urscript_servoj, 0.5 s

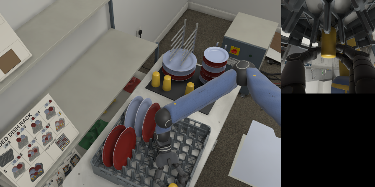R joints 82 27 -102 104 -66 31 -73, 524 42 854, -62 31 -72, -46 -89 1, 43, tips 0 -33 177, 15 33 178, -15 33 178. Torso joints 718. Base. Camera 168 545 2219, 50 -43 -75, -67 -74 -1
servoj([1.4264, 0.4737, -1.7737, 1.8206, -1.1515, 0.5448, -1.2824])
rq_move(183)
set_thumb([0.000, -0.033, 0.177])
set_index([0.015, 0.033, 0.178])
set_middle([-0.015, 0.033, 0.178])
set_torso([0.718])
set_base([0.000, 0.000, 0.0000])

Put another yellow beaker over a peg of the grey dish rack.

servoj([1.4826, 0.5210, -1.7569, 1.8556, -1.1748, 0.5713, -1.2491])
rq_move(122)
set_thumb([0.000, -0.052, 0.177])
set_index([0.015, 0.051, 0.178])
set_middle([-0.015, 0.051, 0.178])
set_torso([0.719])
set_base([0.000, 0.000, -0.0006])
